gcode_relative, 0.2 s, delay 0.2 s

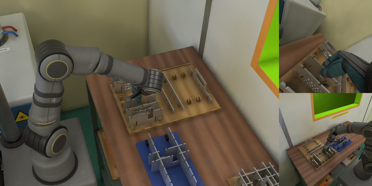R 391 131 63, 0 0 -100, 0 100 0, 0, tips 13 34 104, 18 45 105, 3 46 105. Base. Camera 116 -702 1015, 22 65 -72, 95 -32 0

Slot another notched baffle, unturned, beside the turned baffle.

G91 G1 X-0.3 Y-0.1 Z20.8
